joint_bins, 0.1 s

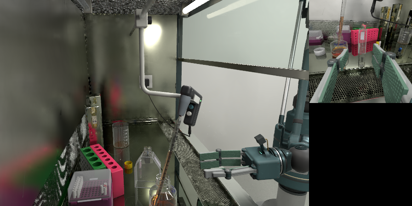R joints 0 41 156 -83 56 -94, 914 -244 80, 56 -82 -10, -82 -57 0, 70. Torso joints 13. Camera 1542 -10 458, -79 -57 -23, -59 81 -1

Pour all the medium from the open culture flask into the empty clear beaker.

126 125 128 130 130 127 108 128
